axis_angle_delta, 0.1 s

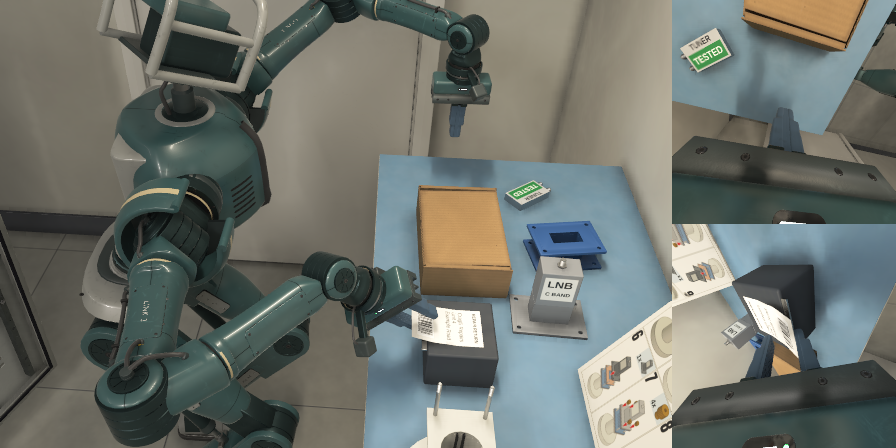R 442 -260 98, 67 31 -68, -71 0 -70, 30. L 517 223 143, 0 -1 -100, -100 -4 0, 0. Base. Camera 359 -1038 935, -5 76 -64, 100 7 1

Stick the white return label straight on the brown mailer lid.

right position: 0.0 0.0 0.0; rotation: 0.31 0.92 -0.24 0.1
left rotation: 0.92 -0.38 0.03 0.1; gripper: 0.4
base: 0.0 0.0 0.0
